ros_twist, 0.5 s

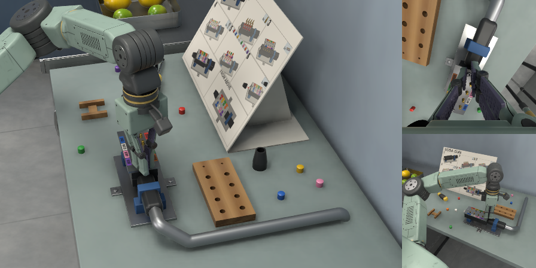R 658 -94 87, 0 0 -100, -93 -38 0, 8. Camera 521 -1103 905, 19 78 -60, 97 -24 0

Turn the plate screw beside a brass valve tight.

twist: {linear: {x: 0.006, y: 0.005, z: 0.000}, angular: {x: 0.01, y: -0.01, z: 1.29}}
gripper: {position: 0.023}
